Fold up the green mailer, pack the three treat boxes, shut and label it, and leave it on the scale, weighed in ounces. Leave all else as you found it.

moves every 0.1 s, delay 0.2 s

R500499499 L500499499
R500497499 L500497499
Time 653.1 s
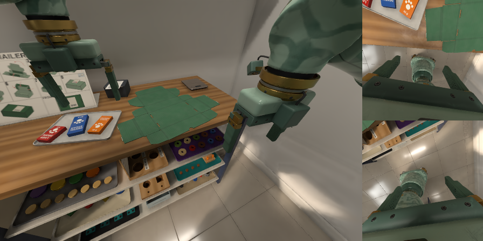C539 R540559292500600500596500526110e609528294 L445543315500600501597500526110e402506259 E484539

R500492499e501491496 L500491498e503487495
R500485498501500500500e502482493 L501483498501500500500e506477492
R501478497e502476491 L501476497e508473491
R501474497e501475492 L501474497e509474493
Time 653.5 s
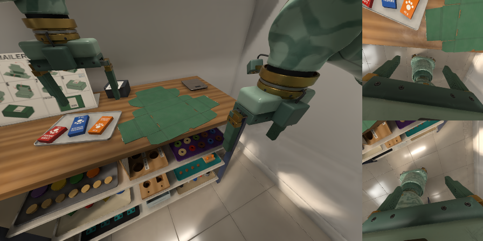C539 R540558293500600500597500526110e609528294 L445543315500600501597500526110e403506259 E484539

R500474500e501474492 L500475500e509475494
R500477500e501476492 L500478500e507478495
R500478499e501477493 L500478499e506481497
R500479499e501477493 L500478499e506479496
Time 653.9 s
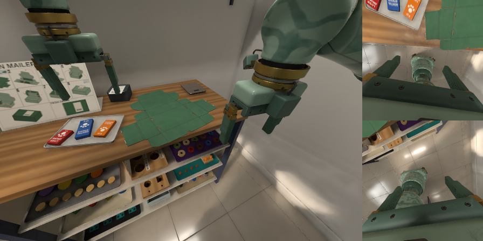C539 R539557297500600500597500526110e608526295 L444541319500600501597499526110e405503260 E484539

R500478500e501476493 L500478500e507479496
R500479500e501477493 L500480500e507479496
R499480500e501478494 L500481500e506480497
R499479500e500477494 L500480500e506481498
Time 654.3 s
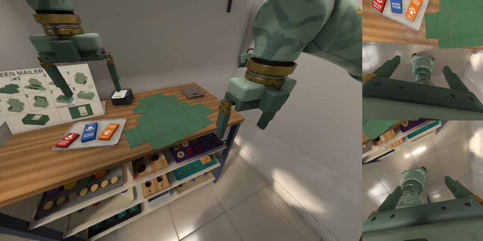C539 R538557301500600500597500526110e607526296 L443541324500600501597499525110e407504263 E484539

R500479500e501477494 L499480500e506482498
R500481500e501479494 L499482500e505483498
R500487500499500500500e501483496 L500487501500500500500e504486500
R499494500e501489497 Le502491501
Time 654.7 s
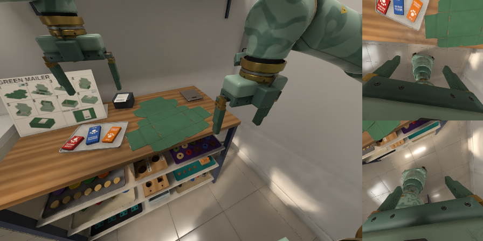C539 R537557305500600500597500526110e606525297 L442542327500600501597499526110e408504265 E484539

hold
R500500500
L499498500500500500500
L500498499
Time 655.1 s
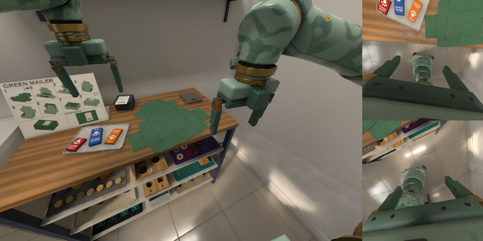C539 R536560307500600499597500526110e606524298 L441544330500600501597500525110e409505266 E484539

hold
B501499500
B503497501
B506493503
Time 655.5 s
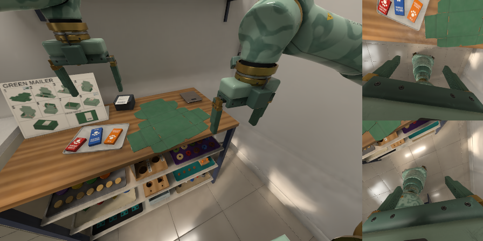C539 R536559307500600499597500526110e606524297 L441544329500600501597500525110e409505266 E484539

B509490505
B512487506
B514484507
B517482508
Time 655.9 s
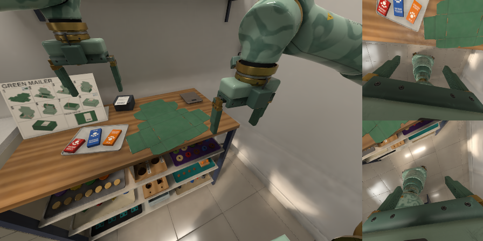C539 R536559307500600499597500526110e605524296 L441544329500600501597500525110e409505266 E484539

B519479509
B521477510
B523475510
B524473511
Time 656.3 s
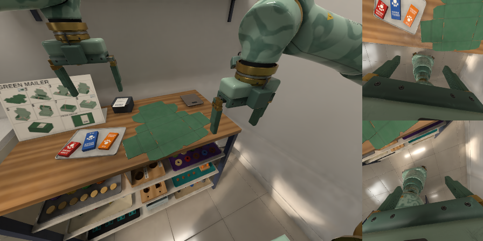C539 R536559307500600499597500526110e605524296 L441544329500600501597500525110e409505265 E484539

B525472512
B526472512
R500499500 B527471512
B527471513
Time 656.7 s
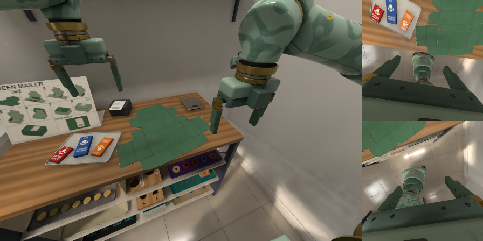C539 R536559307500600499597500526110e605524295 L441544329500600501597500525110e408505265 E484539

B527471513
B526471512
B525472512
B525473512
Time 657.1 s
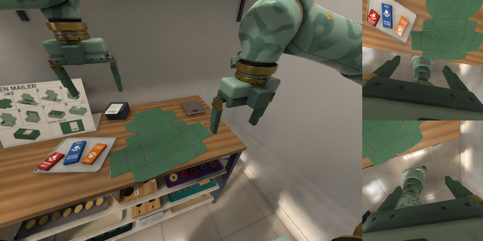C539 R536559307500600499597500526110e605524295 L441544329500600501597500525110e408505265 E484539

B523475511
B521477510
B519479509
B517481508
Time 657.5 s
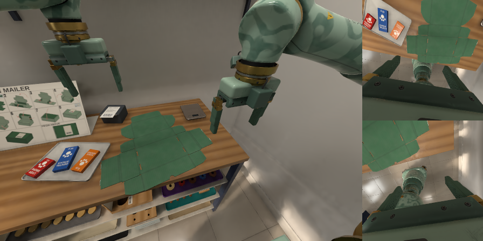C539 R536559307500600499597500526110e605524295 L441544329500600501597500525110e408505265 E484539

B515484507
B512487505
B509490504
B506493503
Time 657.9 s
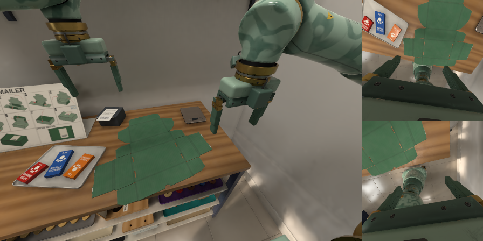C539 R536559307500600499597500526110e605524296 L441544329500600501597500525110e408505265 E484539

hold
hold
hold
hold
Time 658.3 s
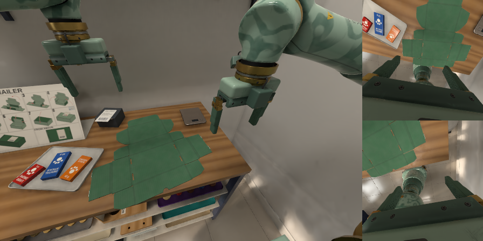C539 R536559307500600499597500526110e606524297 L441544329500600501597500525110e409505266 E484539

hold
E502500
E519500
E548500
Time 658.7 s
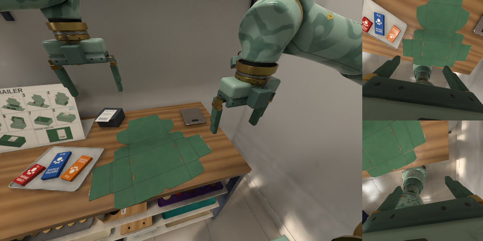C539 R536559307500600499597500526110e606524297 L441544329500600501597500525110e409505266 E484539

E577500
E591500
E583500
E555500
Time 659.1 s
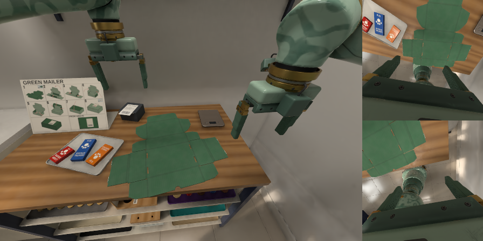C539 R553559297500600499600500505110e619524273 L465544339500600501600500505110e420505284 E496539

hold
hold
hold
hold
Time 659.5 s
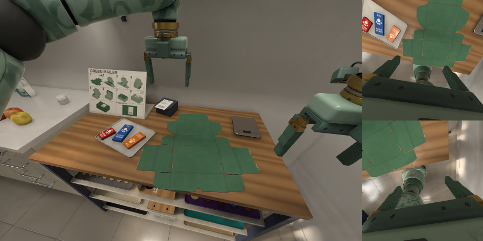C539 R568559283500600499598500482110e627524245 L492544345501600501598500481110e436505301 E510539

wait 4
R498500499500501501500
R496501499500503503500
R494501499499505504500e501501499
R492502499498507505500e501499498
R490502499498508507500e501501498
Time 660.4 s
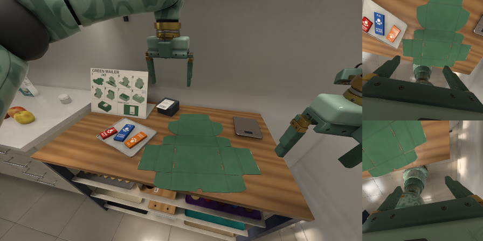C539 R568559282498600499598502479110e627525243 L494544345501600501598500480110e437505302 E511539

R487502499498510509500e502504498
R485501499497512511500e503505497
R483500498495515512500e503505497
R480499498494517514500e502503496
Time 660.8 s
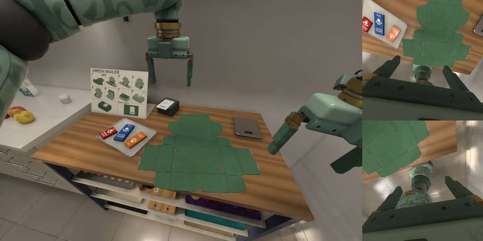C539 R564561282488599498594511467110e628525243 L494544345501600501598500480110e437505302 E511539

R477497498492519516500e503504495
R474494499490521517500e503504496
R473491499487523519500e504506495
R472488500484525521500e504506494
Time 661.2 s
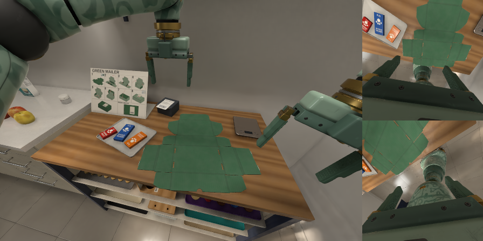C539 R555560282467594495579524443110e629526241 L494544345501600501598500480110e437505302 E511539

R471483502481528522500e504508495
R472478505478530523500e503507495
R474474509474531525500e504507493
R477470513470532526500e505508492
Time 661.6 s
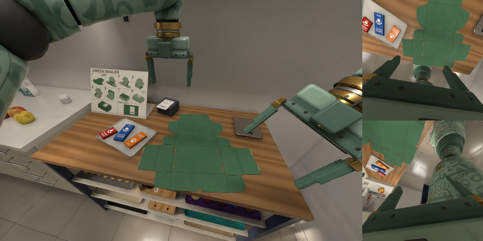C539 R543555283439579493543526414110e630529240 L494544345500600501598500480110e437505302 E511539

R481466518466532528500e503506493
R487464524462532529500
R494462530458532531500
R502462536455531534500
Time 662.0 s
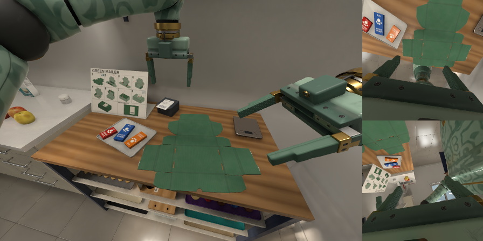C539 R533543289412548502493491401110e632531237 L494544345501600501598500480110e437505302 E511539

R509464542452531537500e504507492 Le499500500
R515470547452529539500e504505495
R520481548454527538500e502507498
R524495547456526535500e502508499
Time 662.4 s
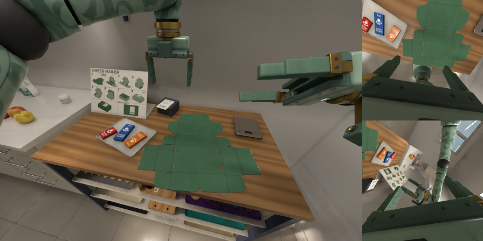C539 R534527304404509528475424440110e633534234 L494544345500600501598500480110e437505302 E511539

R527508544458525532500
R529522540458524530500
R529536535457524527500e500507503
R528547528456524524500
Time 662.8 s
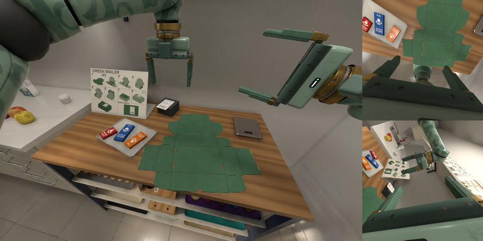C539 R544524325424491564514401504110e633537234 L494544345500600501598500480110e437505302 E511539

R525557520455524522500
R521561511455524520500
R517564502456524518500e495502513
R514563493457524515500e494502515
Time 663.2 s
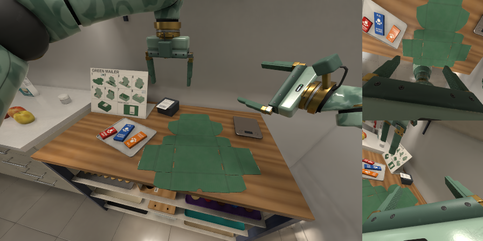C539 R557543337451516586559434546110e633538236 L494544345500600501598500480110e437505302 E511539

R511560485459523511500e494500515
R508554478462522508500e493500516
R506549471464520505500e493500515
R506542467467518502500e493500514
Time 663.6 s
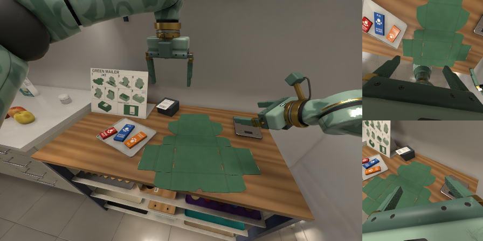C539 R563571334471558576587483546110e631540241 L494544345500600501598500480110e437505302 E511539

R505534465470517500500e493499513
R504528465472515499500e494501512
R504522467475512497500e494502512
R504517469479510496500e493499511
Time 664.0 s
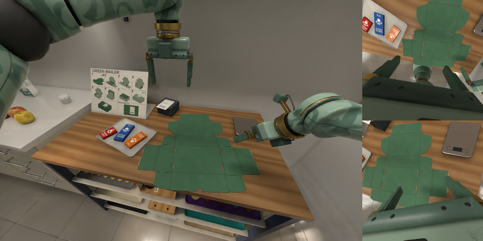C539 R566590321485587547598506520110e629540247 L494544345500600501598500480110e437505302 E511539

R503512472482508496500e494498509
R503508475484506496500e495500508
R502507479487505496500e495502508
R502504484490504496500e495500507
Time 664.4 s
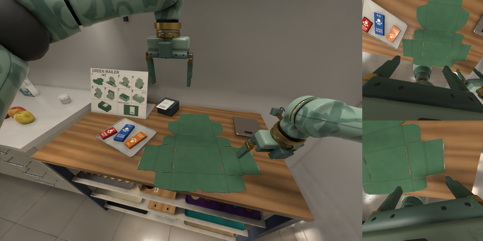C539 R567597307493598519600506502110e627540250 L494544345500600501598500480110e437505302 E511539

R502502487492503497500e496499505
R501501491494502498500e499501503
R500501495e499501502
hold
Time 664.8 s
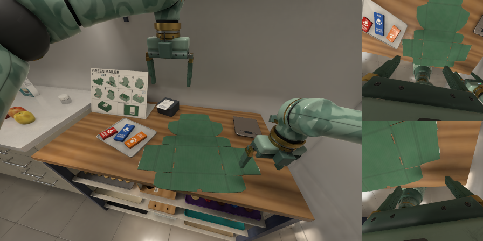C539 R568599300499600503600501494110e625541253 L494544345500600501598500480110e437505302 E511539

hold
hold
R500499499
L499503498500500500482
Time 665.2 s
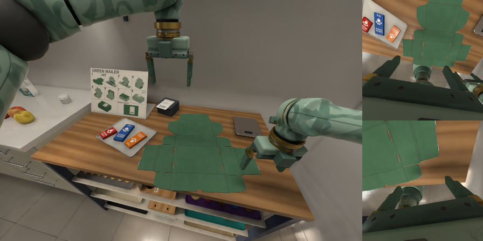C539 R568599299500600500600500494110e625541253 L494544345501600501598500480110e437505302 E511539

L493517487500499500500
L486533474500497500475
L482541469500497500500
L482542468499497500481
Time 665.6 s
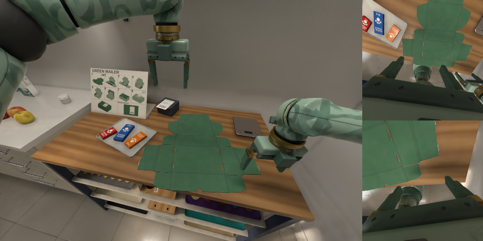C539 R568599299500600500600500494110e625540253 L492547342500600501598500481092e433506302 E511539

L483542468499497500500
L483541468499497500482
L483542468499497500500
L483542468499497500482
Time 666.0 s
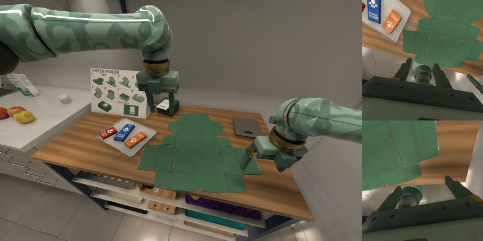C539 R568599299500600500600500494110e625540253 L485565329500600501599500486055e418511302 E511539

L483541468499497500500
L483540469499497500481
L485537472500498500500
L487531476500498500500
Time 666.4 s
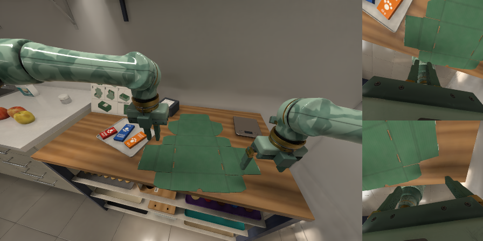C539 R568599299500600500600500494110e625540253 L477584316500600500600500490019e407519301 E511539

L491521483
L495512490
L498506495
L499503498
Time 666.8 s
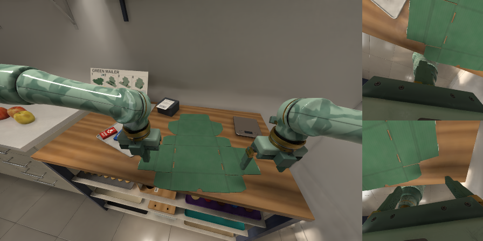C539 R568599299500600500600500494110e625540253 L472597306500600500600500493000e402526300 E511539

L499501499500499500500
hold
hold
hold
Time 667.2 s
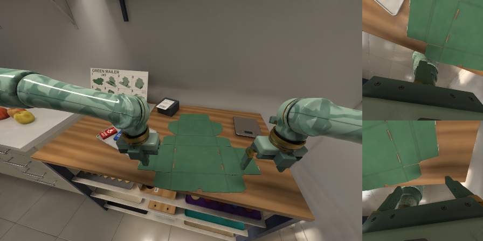C539 R568599299500600500600500494110e625540253 L471599305500600500600500494000e401527300 E511539

R501509501500500498460 L500508500500500502500
R501518501499500496460 L499517501500500505500
R502522502499500495460 L499521502500500505500
R502521502500499495460 L499520501500500505500
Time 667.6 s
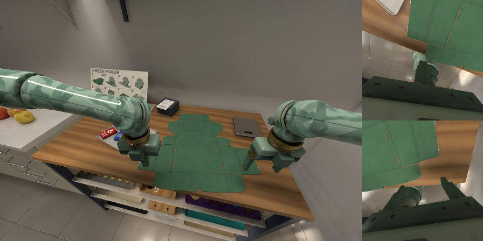C539 R568602299502600500600498494075e625541254 L471602305498600500600502494000e402527301 E511539

R502521501500500495460 L499520500501500505500
R502521501500500495470 L499520501501500505500
R502521502500500495500 L499520501500500505500
R501521502500500495500 L499520501500500505500
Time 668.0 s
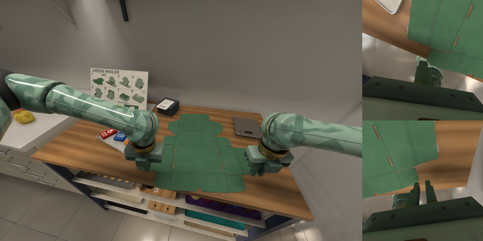C539 R569612300510600499599490494001e623545257 L471611306490600501599510494000e408530305 E511539

R501521501500499495500 L499520501501500505500
R501521501500499495500 L499519501501500504500
R501520501500500496500 L499519500500500503500
R501518501501500497500 L500518500500500503500
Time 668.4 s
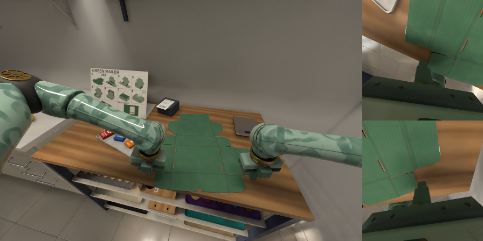C539 R570621301517598498598483495000e620549261 L470620306483598501598517494000e414534308 E511539

R499517500 L501517500
R499515500 L501515500
R499509500 L501509499
R499502500500500500500
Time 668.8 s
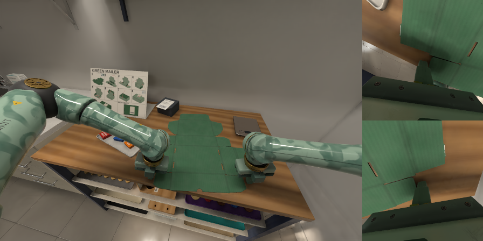C539 R570629301521598499598479495000e617554263 L470628307479598501598521495000e418539310 E511539

hold
hold
R496501500 L503501499
R494500500 L505500499
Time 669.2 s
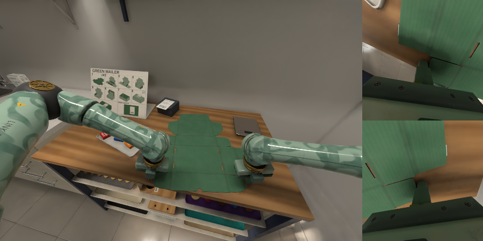C539 R570630301521598499598479495000e617555264 L470629307479598501598521495000e419541311 E511539

R492500500 L507500499
R493500500 L507500499
hold
R496499500 L504499499
